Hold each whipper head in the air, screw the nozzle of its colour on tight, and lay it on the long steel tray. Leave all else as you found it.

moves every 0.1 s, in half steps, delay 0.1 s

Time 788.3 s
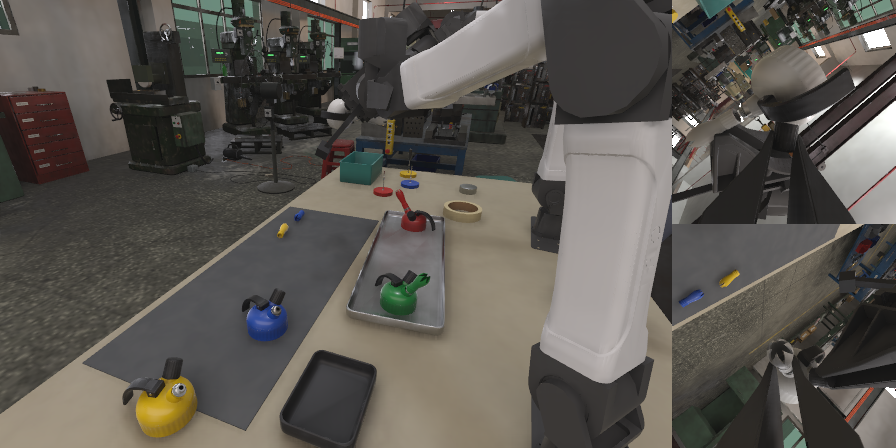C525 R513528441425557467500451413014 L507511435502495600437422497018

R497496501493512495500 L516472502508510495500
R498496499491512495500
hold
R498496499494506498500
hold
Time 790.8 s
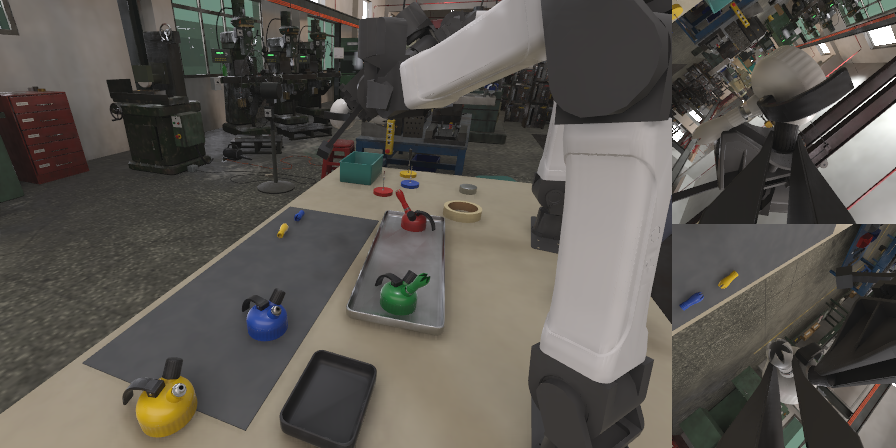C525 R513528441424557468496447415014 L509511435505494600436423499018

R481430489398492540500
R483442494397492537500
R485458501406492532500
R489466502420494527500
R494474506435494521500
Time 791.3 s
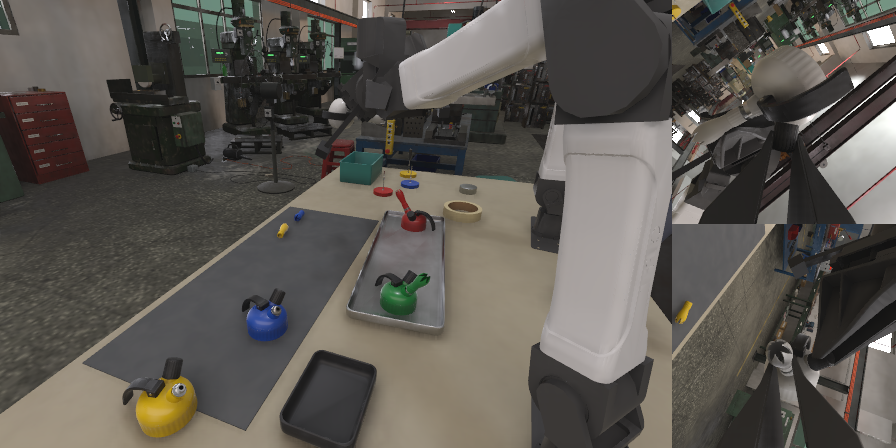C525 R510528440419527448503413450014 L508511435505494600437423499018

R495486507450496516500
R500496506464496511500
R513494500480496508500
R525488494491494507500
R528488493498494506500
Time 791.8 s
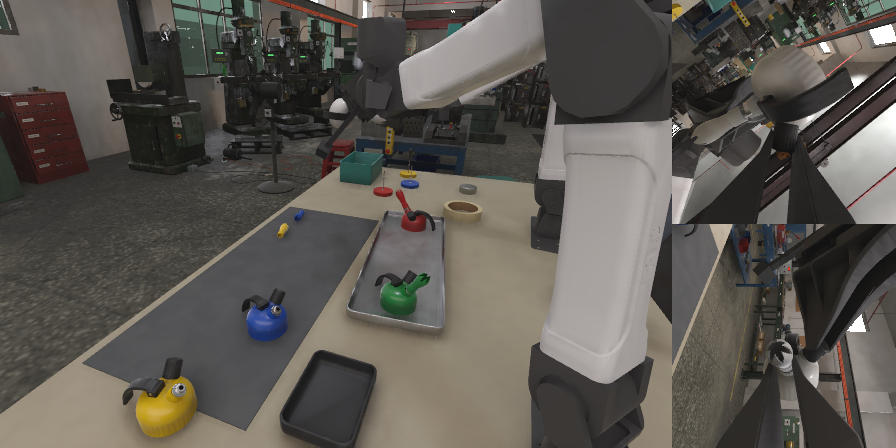C525 R510528440419506442509403478014 L509511435506494600437423499018

R525488494
hold
hold
hold
R523494496499500502536
R529502498503506499500
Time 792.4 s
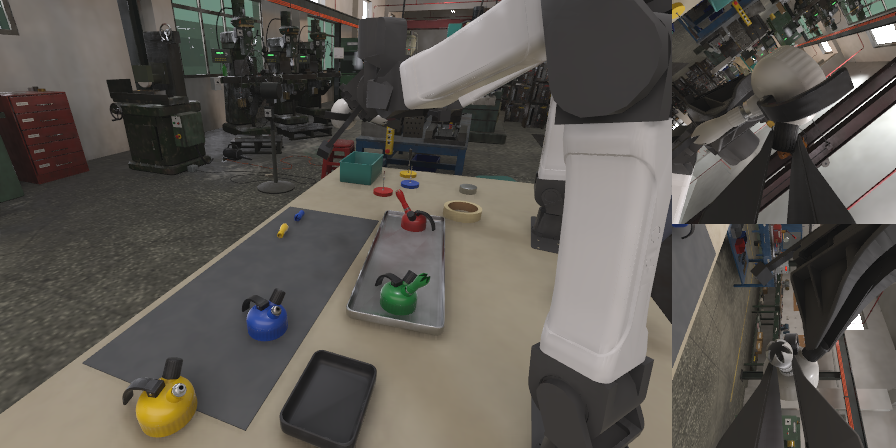C525 R511528440418505442509403479014 L509511435506495600437423500018

R545526504515522493500
R557548514536538489500
R563560521561546484500
R561560524586550480500
R548540537613552481500
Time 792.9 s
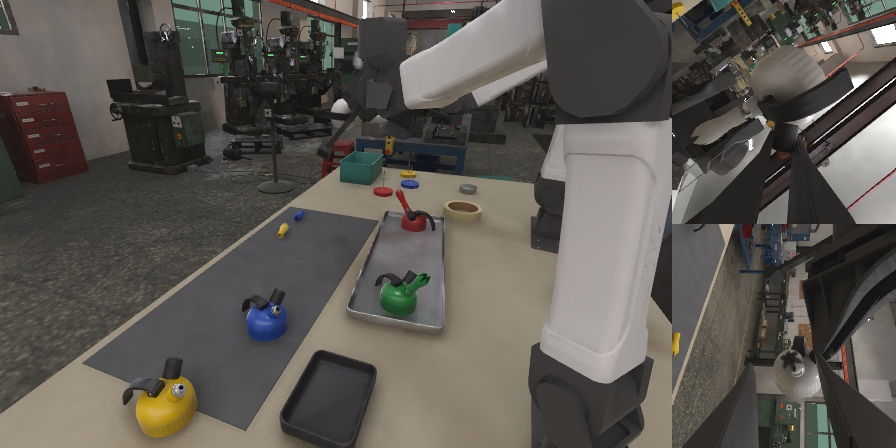C525 R517531439414511451504404471050 L509511435506495600437423500018

R538518543633554484500
R531500543643550488500
R523478549647546493500
R523480553644542497500
R524490551638538495500
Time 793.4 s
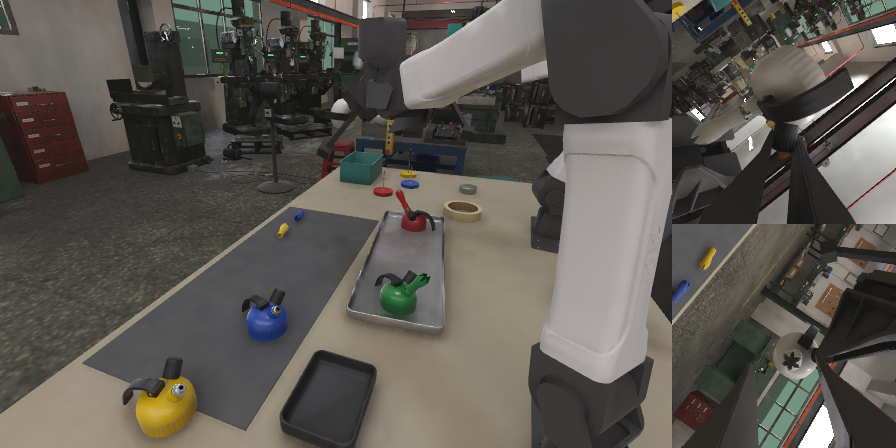C525 R523530439406531487491440421050 L509511435506495600437423500018

R518486549637538498500
R512470543640536502500
R509466535648530502500
R505462527659526502500
R506458519668522501500
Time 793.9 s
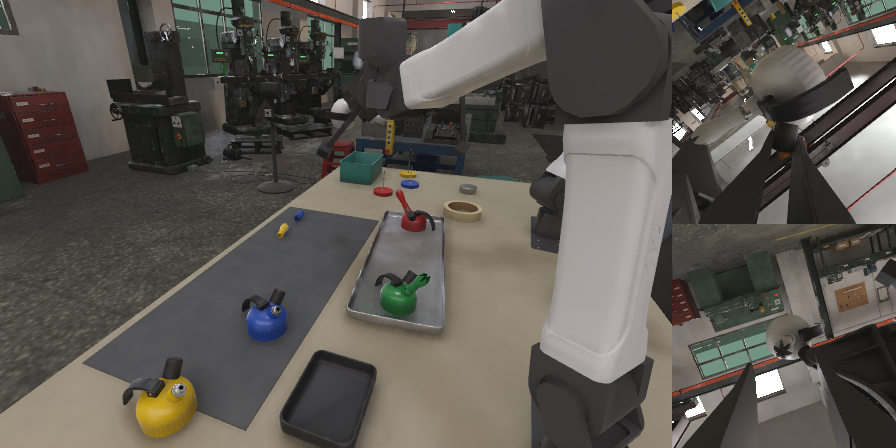C525 R524527439406526520481506402050 L509511435506495600437423500018

R507462511675516497500
R508468503675510493500
R508468496673504492500
R502466494669496491500
R495468490664490487500
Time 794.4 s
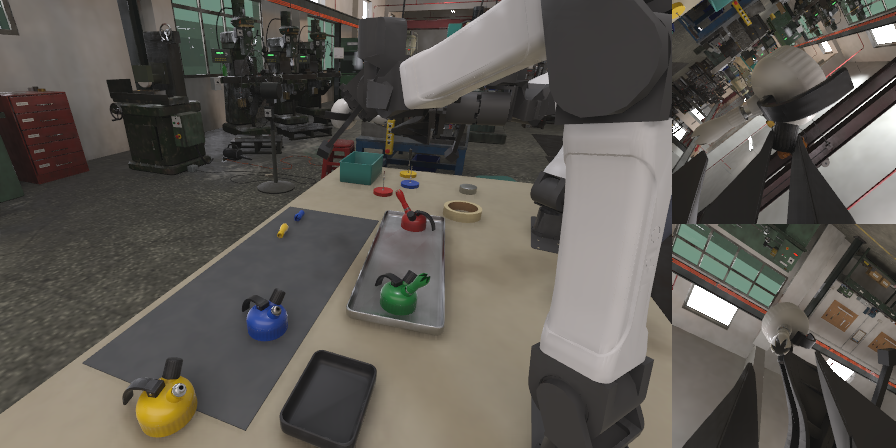C525 R524527437406504534483582445050 L509511435506495600437423500018

R489476490655486484500
R481482487639484480500
R469480493610486484500
R458482500578490490500
R453492502543492492500
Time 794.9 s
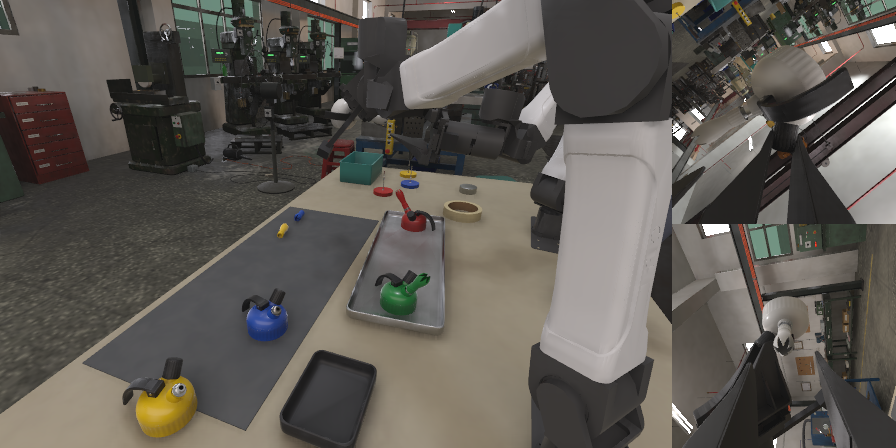C525 R522528437404492525497598520050 L509511435506495600437423500018

R452504504515494493500
R456502505501496496500
R464494504
hold
R482502502
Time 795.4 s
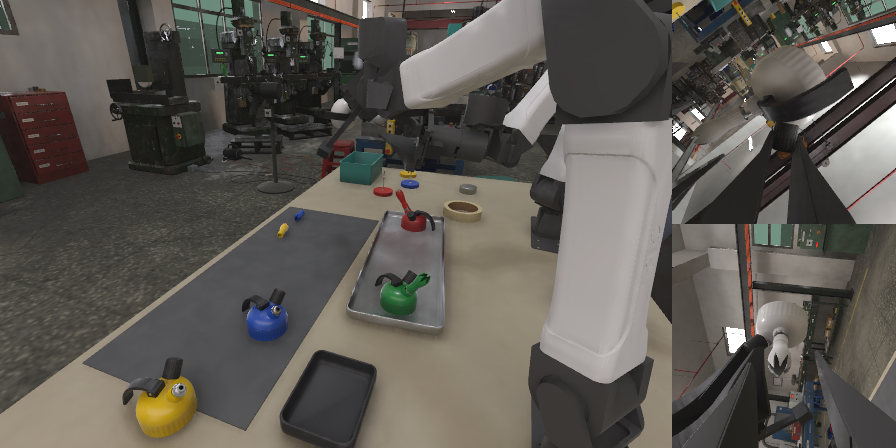C525 R516528439403493522501593536050 L509511435506495600437423500018

hold
R487502500498500499500
hold
R489500500498500499500
hold
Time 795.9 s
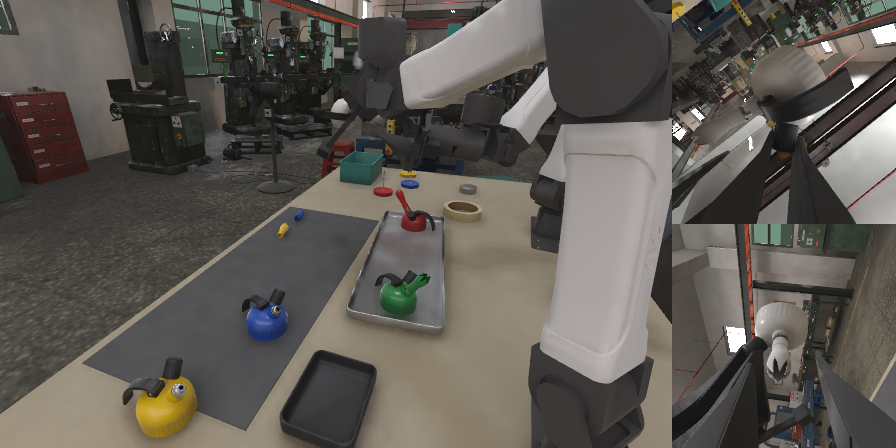C525 R515529439403493522502593536050 L509511435506495600437423500018

hold
R500496506496494499465
R508498513485490499500
R507500511445488506500
R506500506396488516500
R501504496354486522500
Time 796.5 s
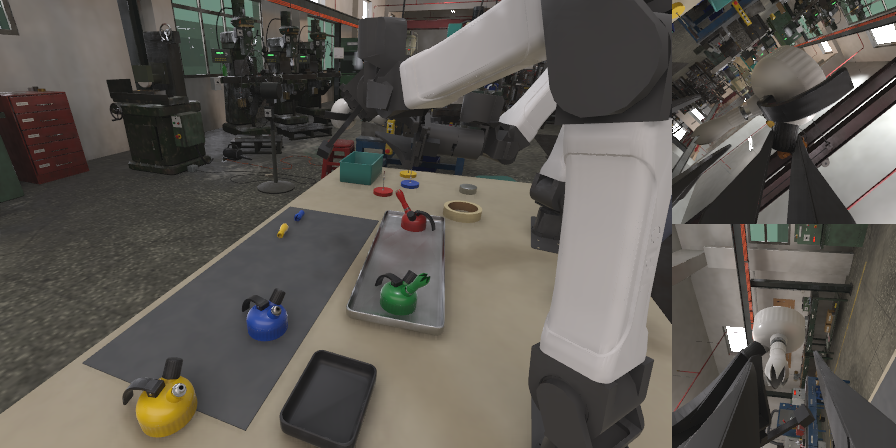C525 R515528441402494520500596529037 L509511435506495600437423500018

R493506489325482526500
R490506486307482528500
R490500480297480531500 L499466497509500505500
R492492476294478534496
R493484472291478537500
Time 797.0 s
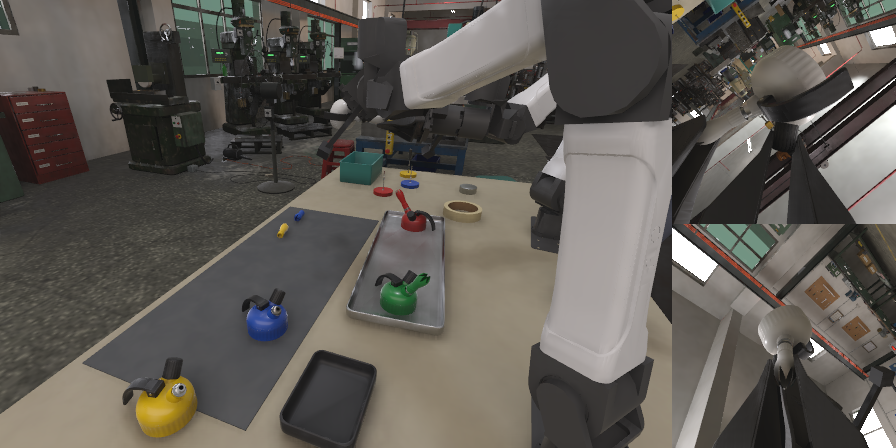C525 R516529441402495519485581444017 L509511435505495600437423499018

R496482471290478539500
R498482470290478541500
R497482473290478541500
R495482479288480540500
R497480484287480542500
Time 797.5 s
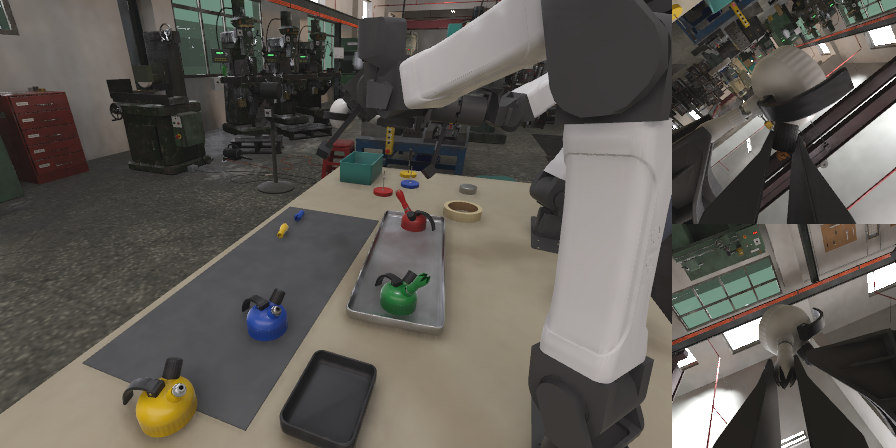C525 R515530441402495518483485403017 L508511435505494600437423499018

R501476492288482545500
R501480498288484545500
R498486506296488541500
R499488508337490533500
R502488511386494522500
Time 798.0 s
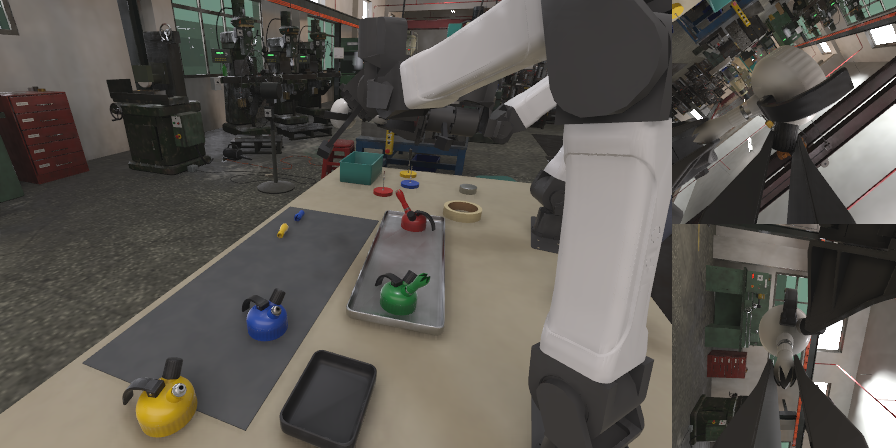C525 R514530440402494517500405470017 L509511435506494600437423499018

hold
hold
R501504520525508494519
R501514526583512483500
R501512526635514472500
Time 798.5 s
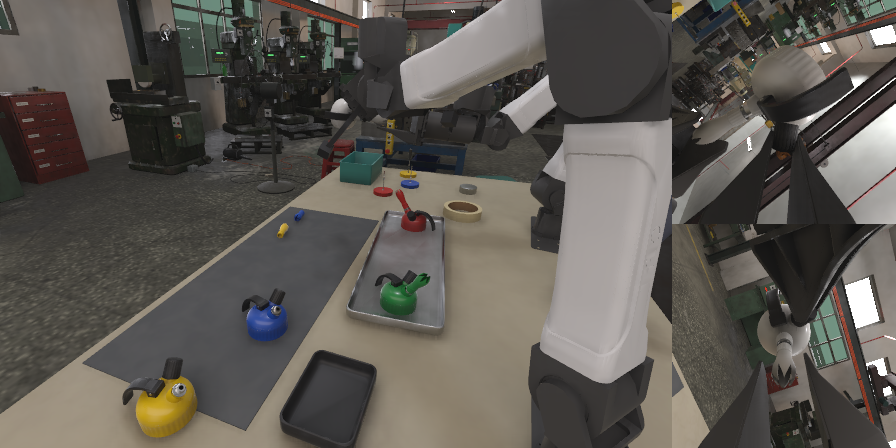C525 R514529440402495517506400502036 L509511435506494600436423499018

R504500523671516468500
R506478524691516467500
R508472524701518466500
R510472520707518462500
R509474522710522461500
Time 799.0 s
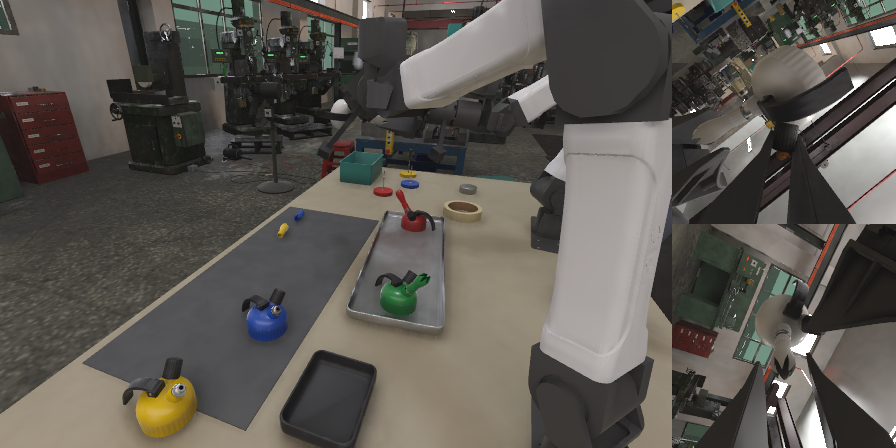C525 R515528441402493518491434426036 L509511435506495600436423500018

R506472524712524462500
R503470522713526464500
R504480518713524464500
R503492514712524462500
R504492508711522463500
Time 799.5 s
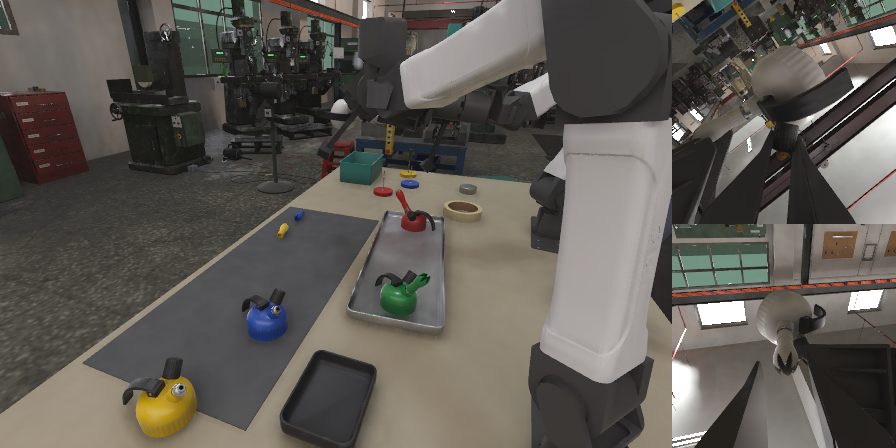C525 R515526441402492517481538410036 L509511435506495600436423500018

R506488500710522465500
R505494493710518467500
R501502485703514469500
R498500487662510476500
R500494487614506486500
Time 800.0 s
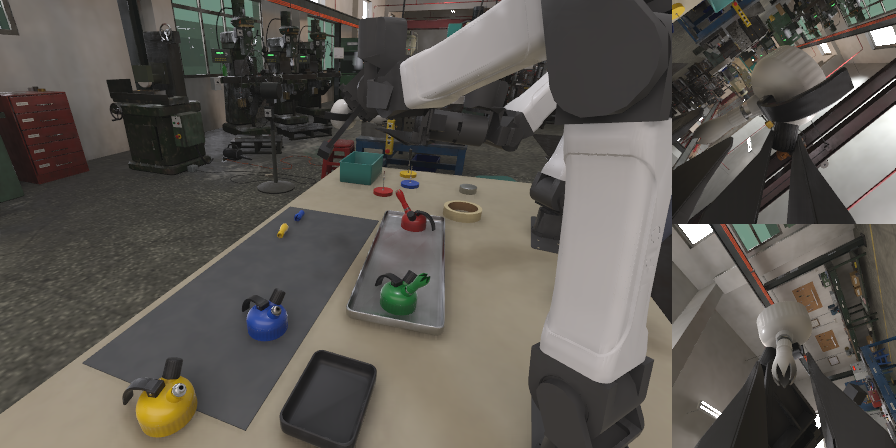C525 R515528440401494516493600495036 L509511435506495600436423500018

R503484491
hold
R503490497512500502478
R502508507463498504500
R500520519411494506500
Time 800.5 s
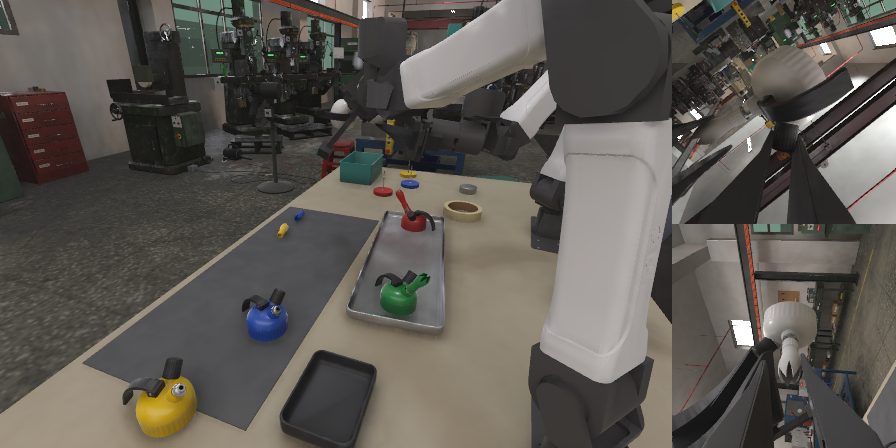C525 R514527439402494516499595530018 L509510435506494600436423499018

R499514515360490516500
R500510506327486520500
R497504501307486522500
R498500495298486525500
R497494490291486525500
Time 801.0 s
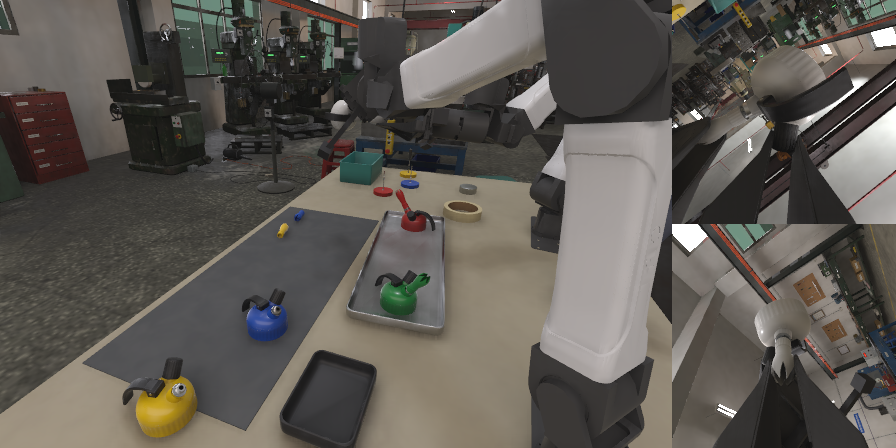C525 R515528440401494514489592462017 L509511435506495600436423500018

R497488486291484526500
R499488485290482528500
R502488484289482530500
R499490485287482531500
R498490487287482531500
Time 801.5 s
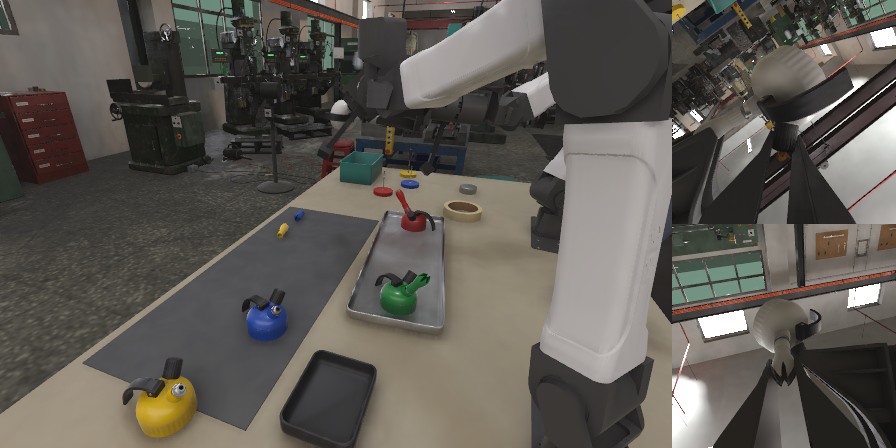C525 R514528441401494515485507401017 L509511435506495600436423500018

R499486491286482533500
R502482494287482536500
R502488501287484536500
R501492504296488535500
R502492507337490528500
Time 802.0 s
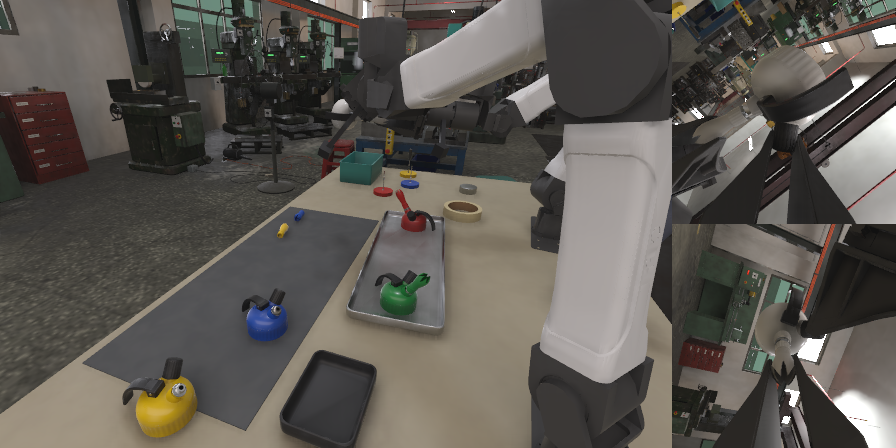C525 R514529441401494515499408460017 L509511435506495600436423500018

R504492508384494520500
hold
R505490510
R505492510485502505519
R502502511534506495500
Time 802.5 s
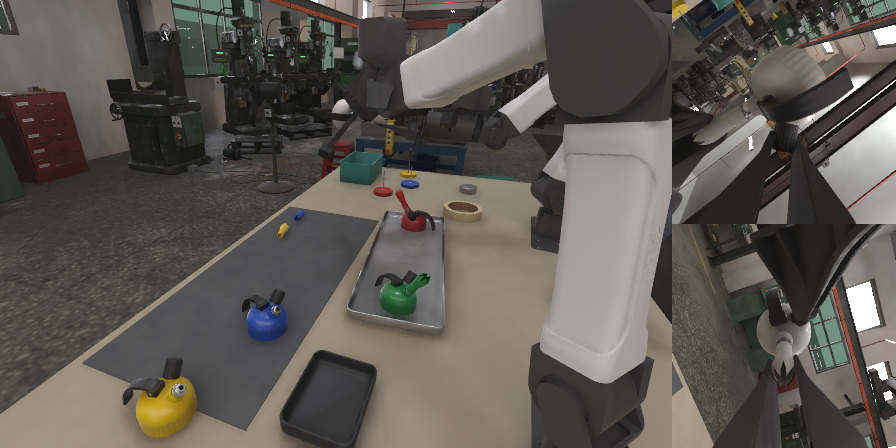C525 R514529441401495514506400504017 L509511435507495600436423500018

R502512513587512483500
R505510517635514474500
R508498524670518470500
R509478529692518469500
R511476527703518467500
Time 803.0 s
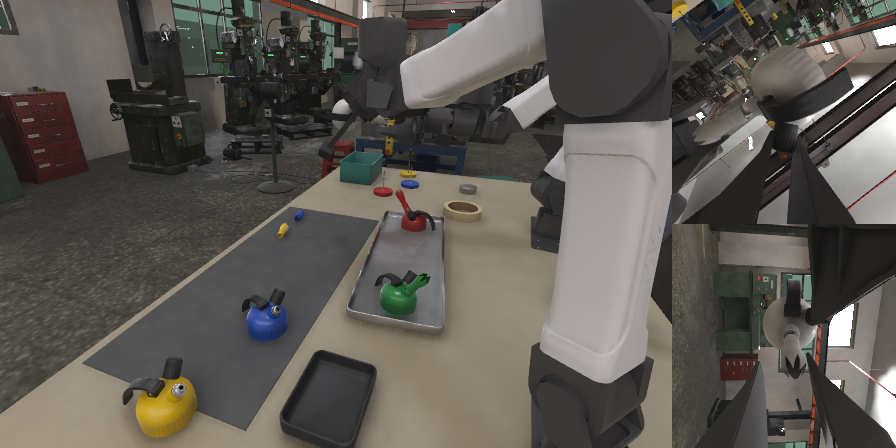C525 R515530442402495517497409459036 L509511435507495600436423501018

R508486526707518462500
R506492525709520458500
R504484525710522461500
R505470521712524466500
R507472517712522466500
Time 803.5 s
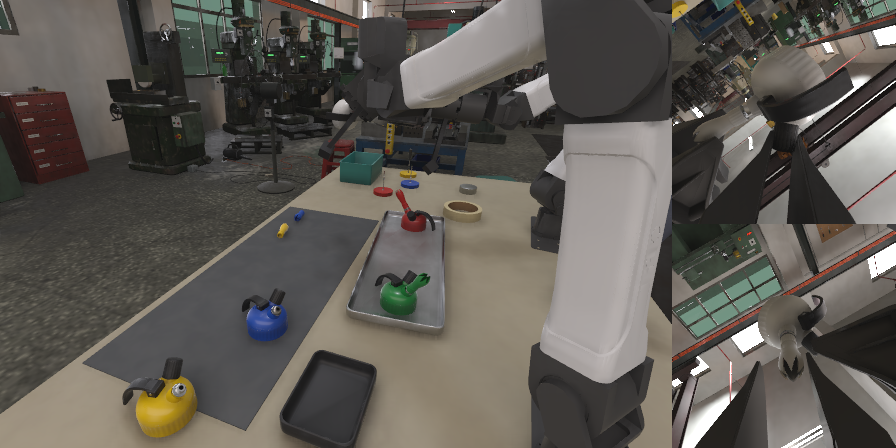C525 R516528442402493517483494402036 L509511435507495600436423501018

R509484512712522466500
R504486506712522466500
R504486499713520469500
R503498492713518469500
R499502485704514470500
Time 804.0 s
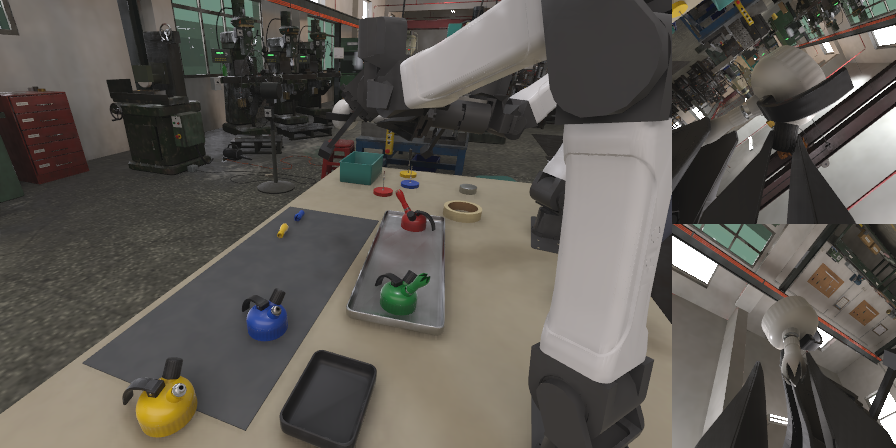C525 R516526441402493516486587453036 L509511435507495600436423501018

R499498485664510476500
hold
R503480491
hold
R504492495514502503479
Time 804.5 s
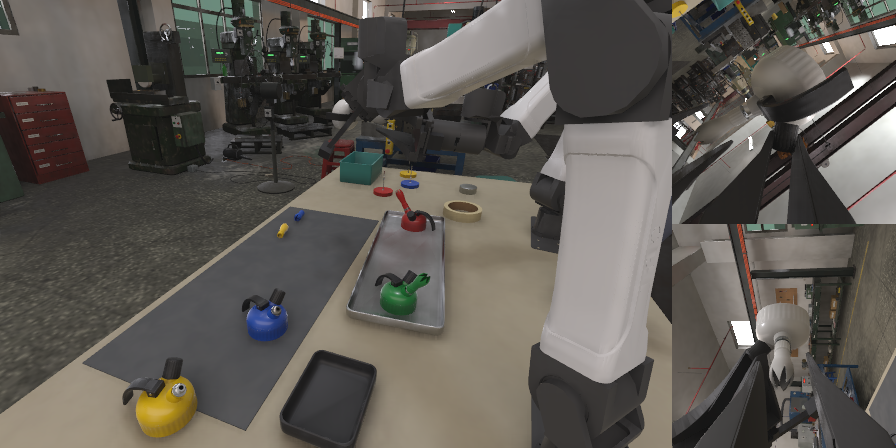C525 R515527440401494515498596527036 L509511435507495600436423501018

R504510501463502504500
R504522508411500506500
R502518505361496514500
R501510503327492520496
R499504497307490522500
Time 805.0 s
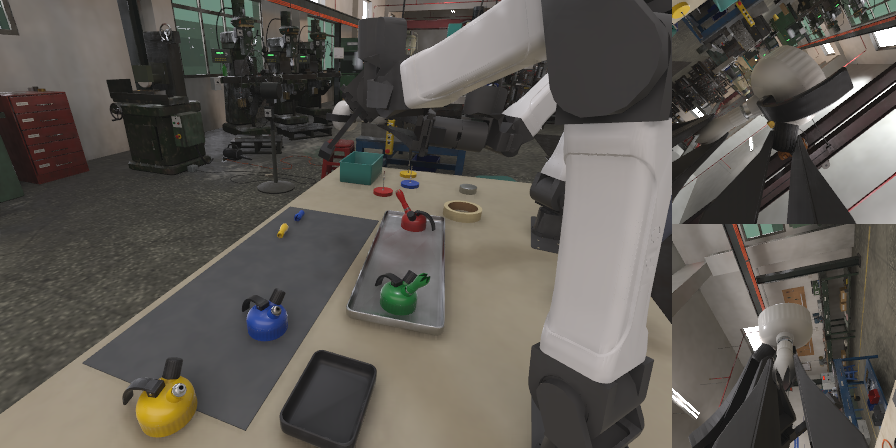C525 R515528440401494515494600501017 L510512435507496600436423501018

R497500490297486527500
R497494486294484530500
R496488482291484531500
R499486478290482533500 L494462498
R501482479288482534500
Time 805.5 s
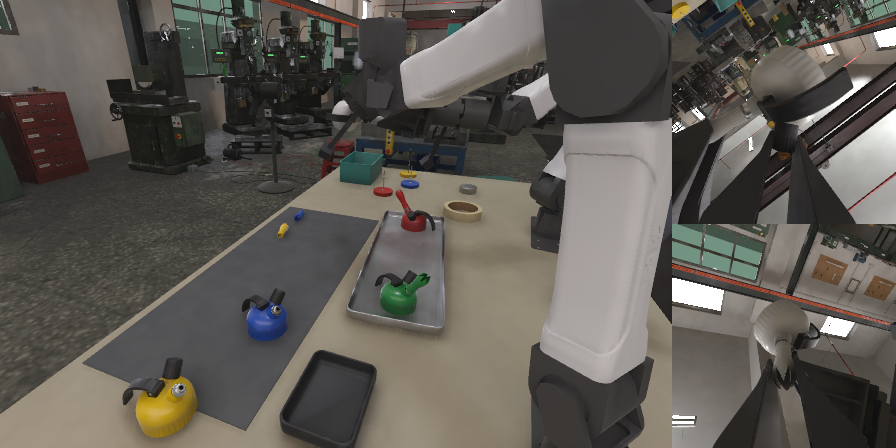C525 R515529441401495516484549414017 L509512435507496600436424501018

R502476482287480536500
R502468484288480538500
R502470488288482538500
R500478494288484538500
R499484502287488538500
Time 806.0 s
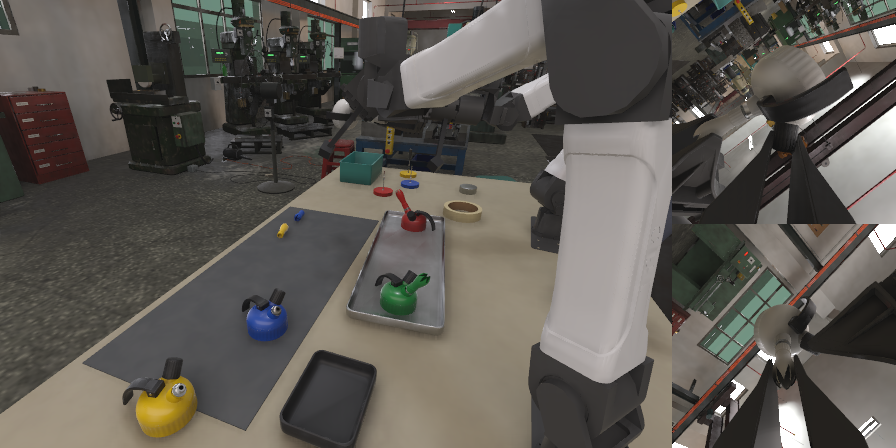C525 R515529441401495516490444418017 L510511435507495600436423501018

R497490508294490536500
R498490512334492529500
R502490513384496522500
hold
hold
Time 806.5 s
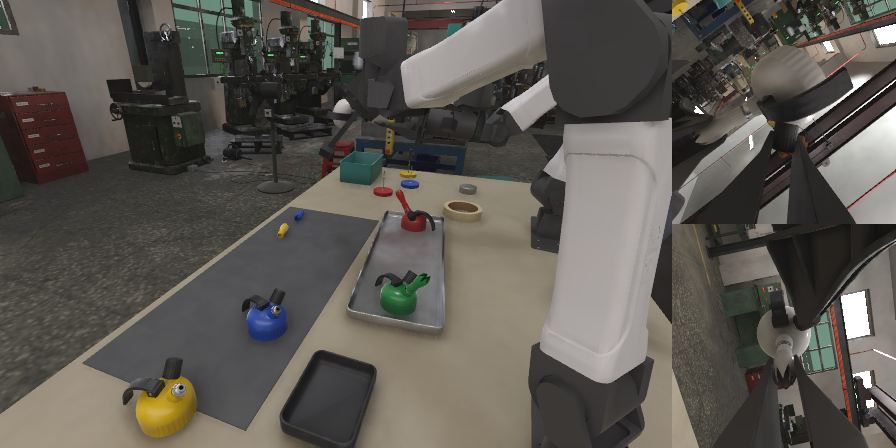C525 R514529440401495515504400496017 L510511435507495600436423501018

R511520521524508492519
R515542529581514476500
R517530530632516471500
R515504524669516467500
R513482524690516469500
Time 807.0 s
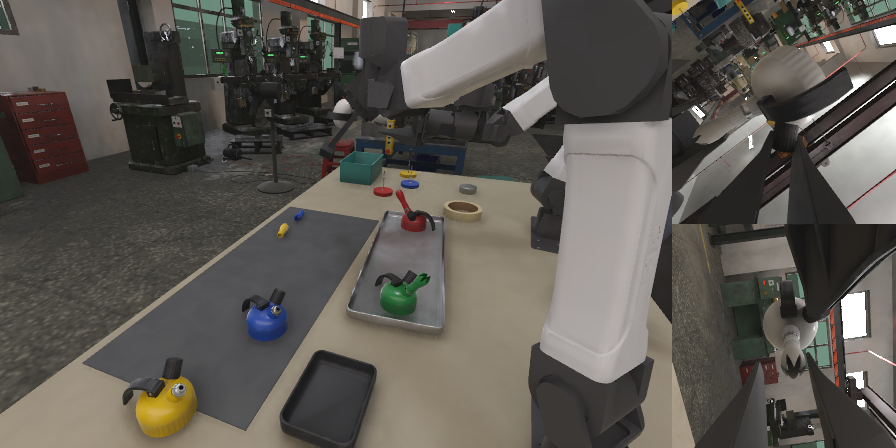C525 R516531442402497517499403477036 L510511435507495600436424501018

R506470525701516466500
R503476522707516462500
R502486524709518458500
R503480522710522459500
R504470523713524464500
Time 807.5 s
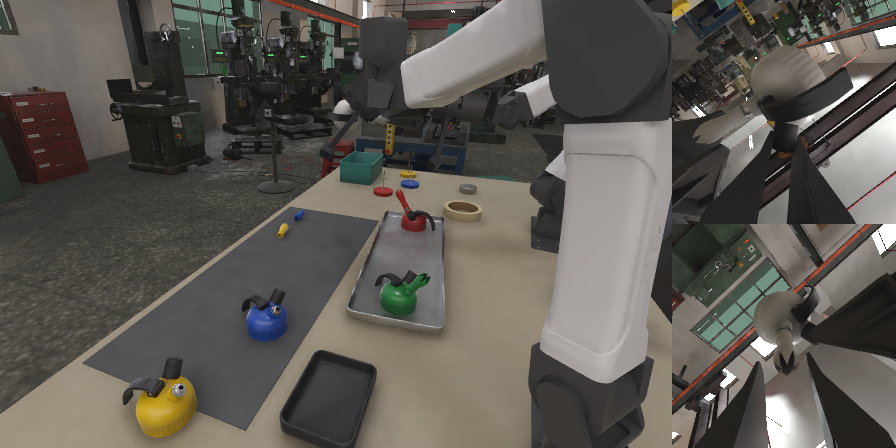C525 R516527442402493518485471405036 L510511435507495600435424501018

R506474519713522464500
R507486517713522464500
R503486510713520464500
R501486503712520466500
R501498496712518466500
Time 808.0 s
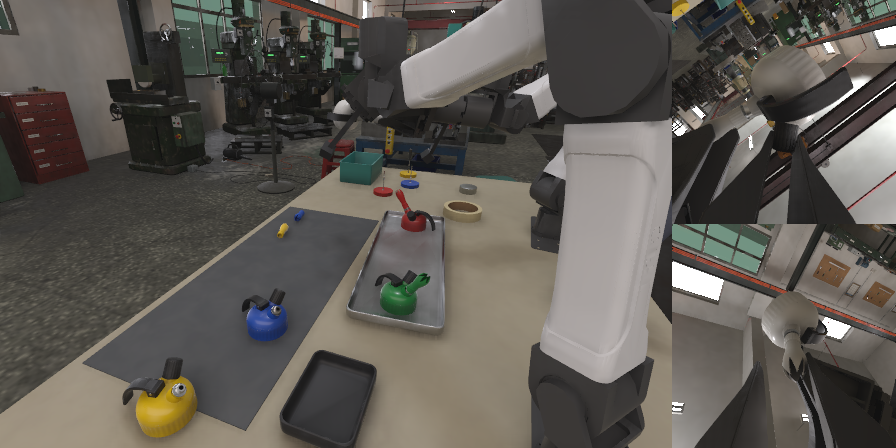C525 R516526442402493516484574434036 L510511435507495600435424501018

R502504488703514469500
R503502486662510476500
R505494487614506486500
hold
R505478493
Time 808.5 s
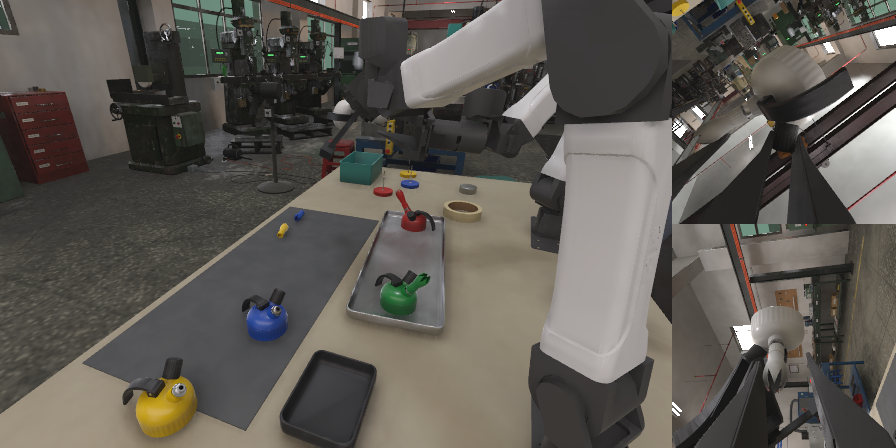C525 R516529440401496515500598521036 L510511435507495600435424501018

R504490495512500502478
R499508496463498502500
R495522496411494504500
R496516499363492514500
R497510501329492519500
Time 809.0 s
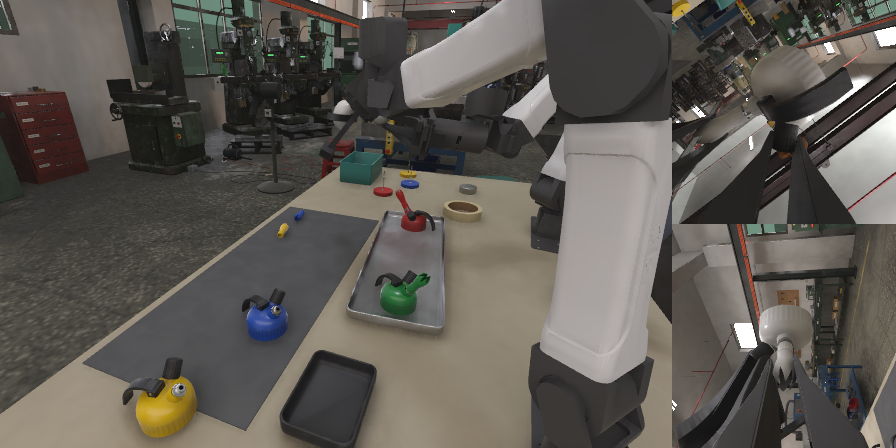C525 R516528440401495515496600509017 L510511435507496600435424501018

R499504497309492523500
R498498489297490527500
R495492483292488529500
R495486479290486533500
R497482478290484535500
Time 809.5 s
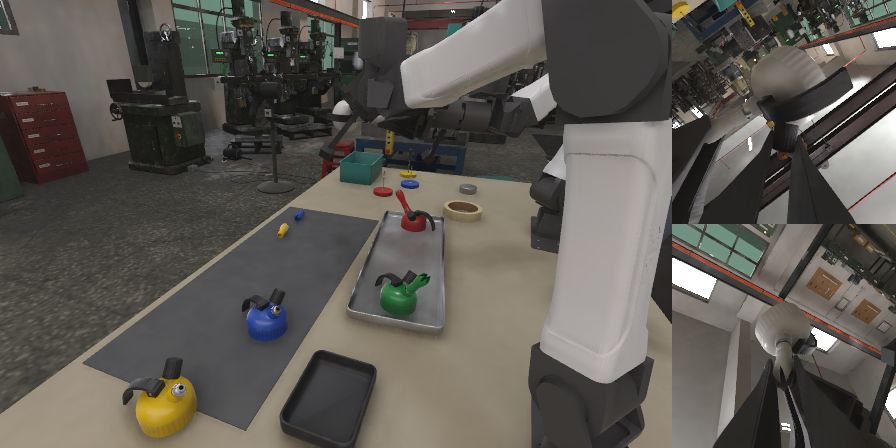C525 R516529441401497517485567427017 L510511435507496600435424501018

R500480477288484538500
R501472479290482541500
R502464482290484541500
R500470487290484541500
R500476494287486542500
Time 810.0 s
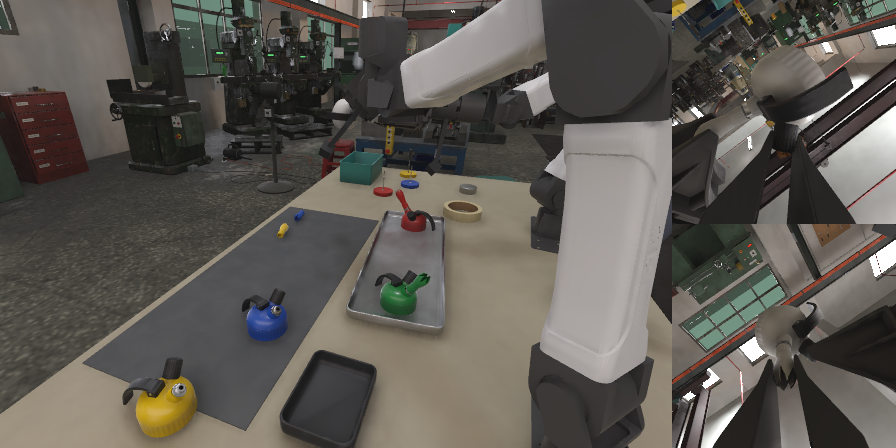C525 R515529441401496517486464408017 L510511435507495600436423500018

R500482500287490542500
R499488508294492540500
R500490511335494532500
R504490512384496522500
hold
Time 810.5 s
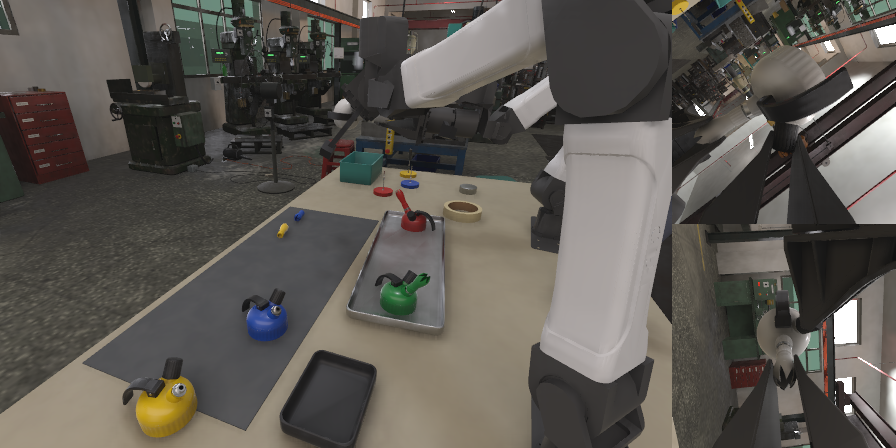C525 R515529440401495516503401485017 L510511435507495600436423501018

R505492515
R503494516485504505519
R503502522534510493500
R501508528585514482500
R503506527635516472500
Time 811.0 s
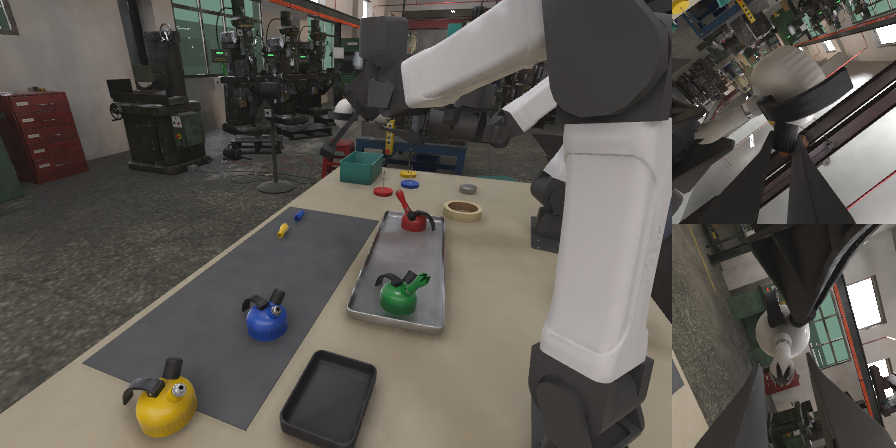C525 R515529441401496516505400502036 L510511435508495600436423501018

R506494525671514468500
R508474526692514469500
R508470524701514466500
R506484519706514460500
R503494520707518456500
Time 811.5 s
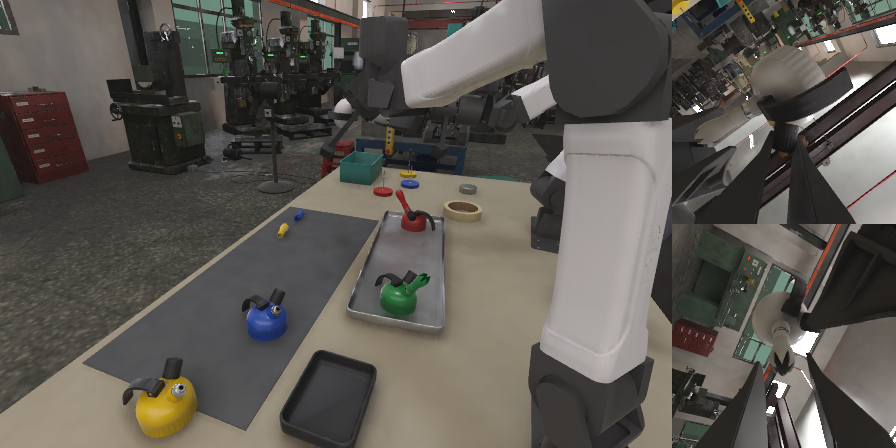C525 R516527443402494519490434425036 L510511435508495600436423501018

R503484522710522459500
R503470520710522465500
R505474517710522465500
R505484515711520463500
R504480508712520466500
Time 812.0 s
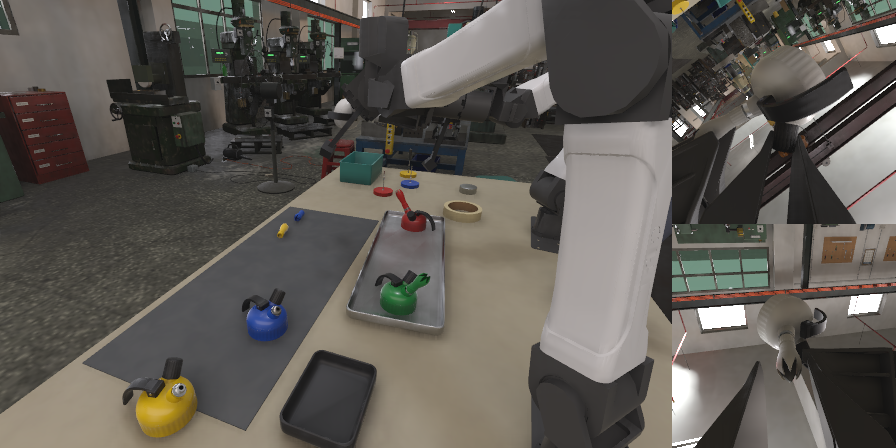C525 R516526442402494517482538409036 L510511435508495600436423501018

R504480501711518468500
R502492494712516466500
R500500487703512467500
R500500487663508474500
R502492490614506486500
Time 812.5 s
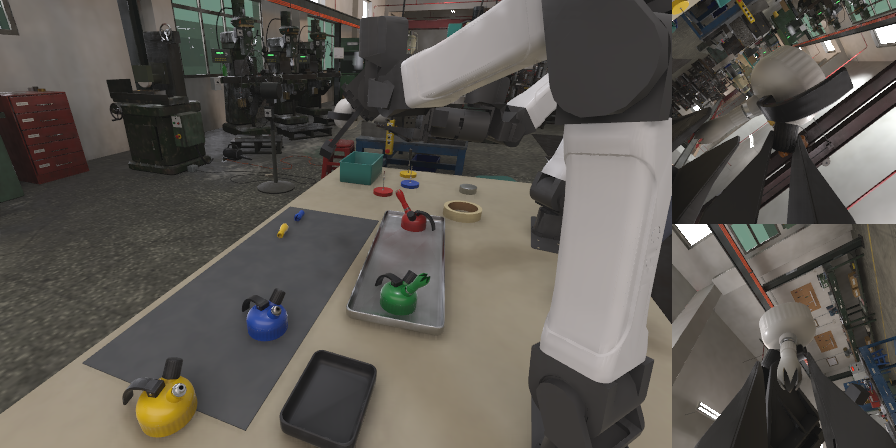C525 R515527441401495516494600495036 L510511435508495600436423501018

R503484491570502495500
hold
hold
R501512496463498502478
R499524497411494504500
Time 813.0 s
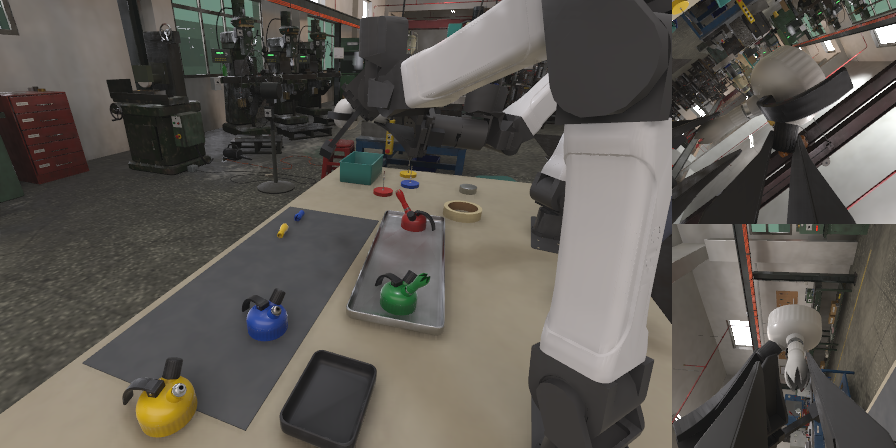C525 R515525440401494516499595531036 L510511435508495600436423501018

R500518500360494516500
R503506503325496524500
R503500499307494528500
R501494492296492530496
R499488485292488533500
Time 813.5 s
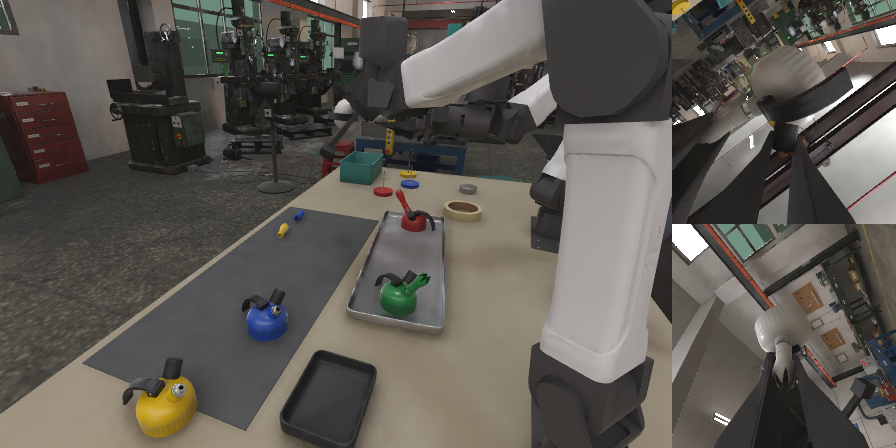C525 R516527441402497517490592463017 L510511435508495600436424501018

R499482480292486535500
R501480479291484537500
R503478480290484539500
R505470481288484540500
R504464484287484542500
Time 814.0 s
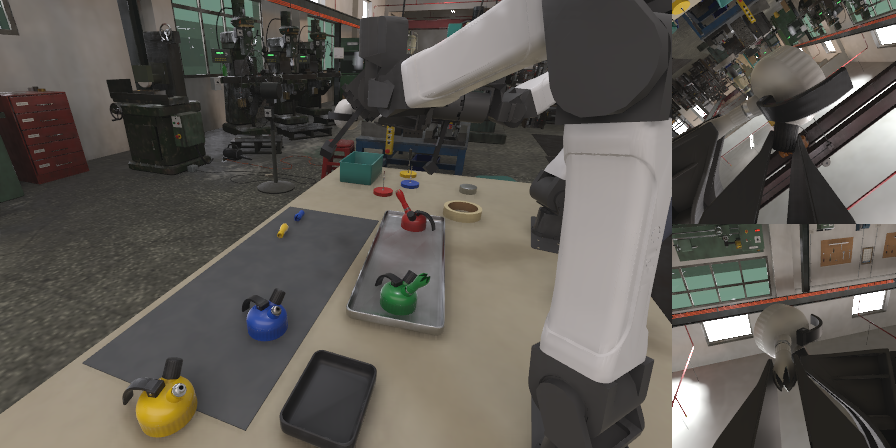C525 R516529441401497517483508402017 L510511435508495600436423501018

R502468488287486542500
R502476494287488542500
R502482501287492542500
R500488506296494541500
R501490509335496532500
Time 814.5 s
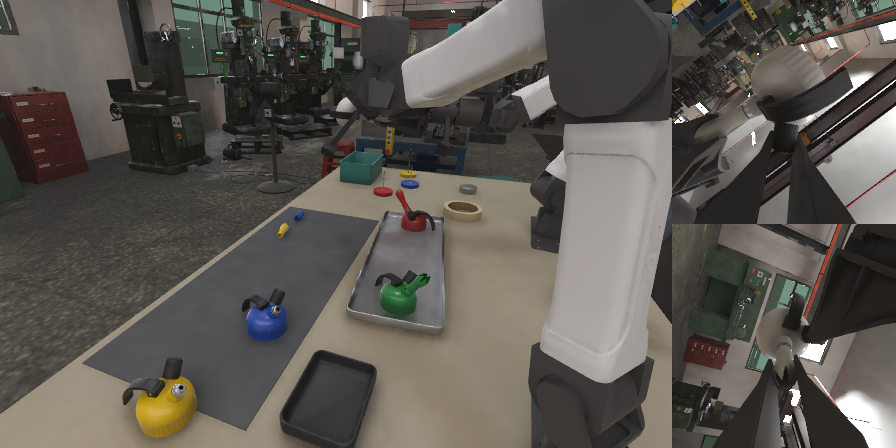C525 R516528441401497517494414449017 L511510435509494599436423501018

R502490511383498524500
hold
hold
R506500519520508497519
R508506524574514484500
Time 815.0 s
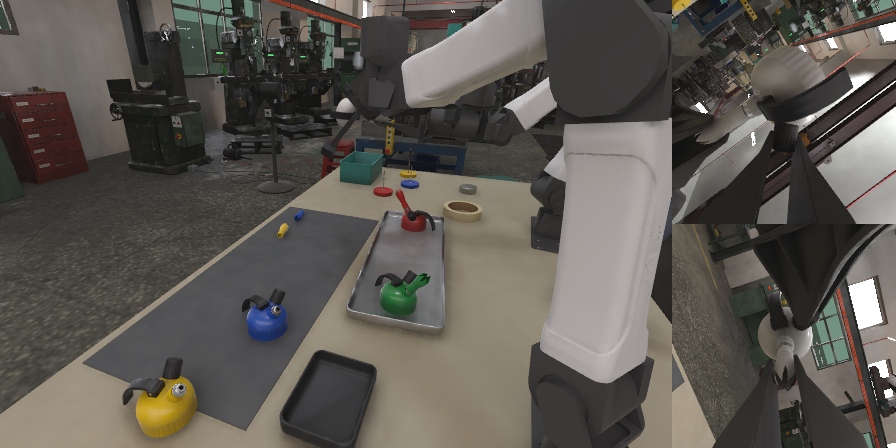C525 R515528440401497516504400504017 L511510435509494599436423502018

R512504526621516476500
R513496522658514470500
R510478520675514468500
R505472521687512465500
R503484520691512460500
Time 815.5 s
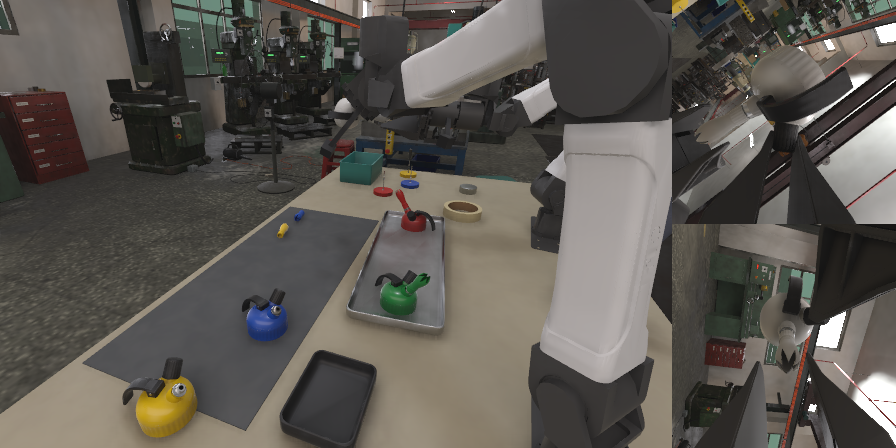C525 R517528442402496520492416446036 L510510435508494600436423501018

R503496522695514455500
R502490524696518458500
R503474522694520464500
R501460520694520468500
R501460515694520468500
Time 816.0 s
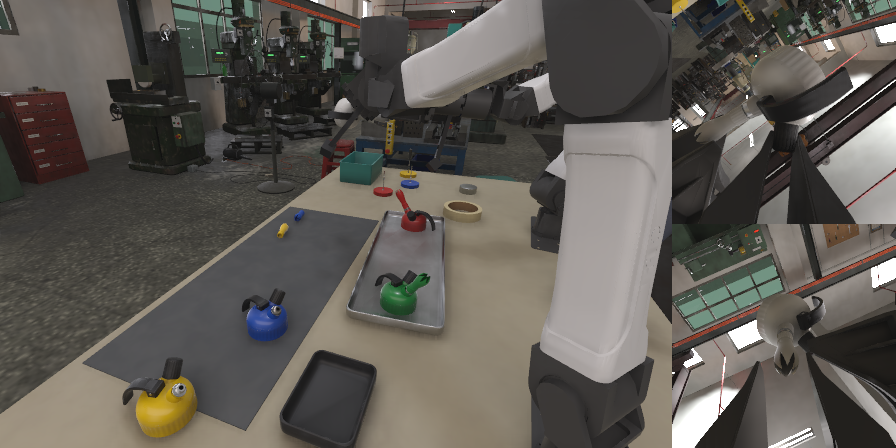C525 R517526442402495520480502402036 L510510435508494600436423501018

R501476509696516464500
R502492501690514462500
R504498501653512470500
hold
R507506509567508486500
